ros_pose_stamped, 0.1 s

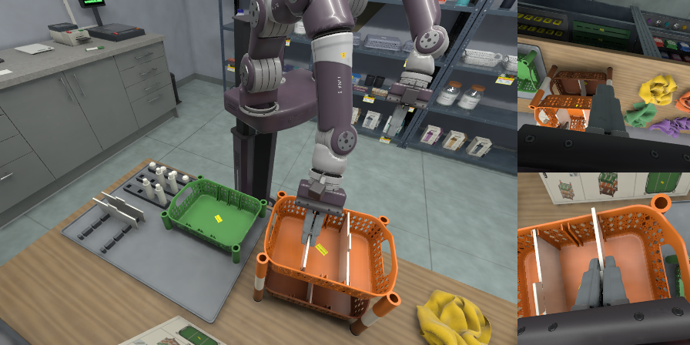R 450 -387 231, 26 -43 -86, -86 -51 0, 8. L 416 -5 339, 13 -34 -93, 93 36 0, 0. Base. Camera 567 -671 680, -52 51 -68, 67 74 5
right_pose: {position: {x: 0.4505, y: -0.3872, z: 0.2308}, orientation: {x: 0.839, y: -0.477, z: 0.226, w: 0.130}}
right_gripper: {position: 0.0076}
left_pose: {position: {x: 0.4164, y: -0.0054, z: 0.3387}, orientation: {x: 0.557, y: 0.809, z: -0.106, w: 0.151}}
left_gripper: {position: 0.0000}
base: {forward: 0.0000, left: 0.0000, turn_left: 0.000}

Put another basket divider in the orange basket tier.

right_pose: {position: {x: 0.4490, y: -0.3869, z: 0.2276}, orientation: {x: 0.843, y: -0.472, z: 0.225, w: 0.126}}
right_gripper: {position: 0.0000}
left_pose: {position: {x: 0.4164, y: -0.0052, z: 0.3386}, orientation: {x: 0.557, y: 0.809, z: -0.106, w: 0.152}}
base: {forward: 0.0000, left: -0.0001, turn_left: 0.000}
